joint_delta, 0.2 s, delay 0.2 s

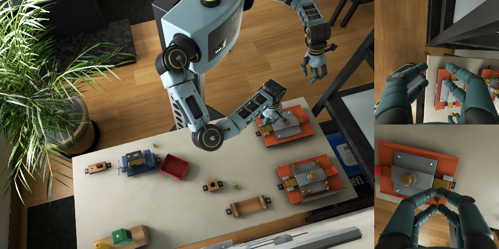R joints 54 25 -80 108 -129 88 13, 386 -9 107, 13 6 -99, -40 -91 -11, 0, tips 19 -6 131, 19 8 131, -19 9 130, -19 -6 130. L joints 30 57 -39 126 -128 93 19, 430 246 182, 28 0 -96, 82 -51 24, 33, tips 19 25 131, 19 -24 131, -19 -24 131, -19 24 131. Torso joints 831. Base. Camera 483 -593 1138, -32 30 -90, 78 63 -7

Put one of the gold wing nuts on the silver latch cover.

R524359455319560496319501t500511495i500483491m500487494r500512494 L501499499502499502502501t500500500i500500500m500500500r500500500
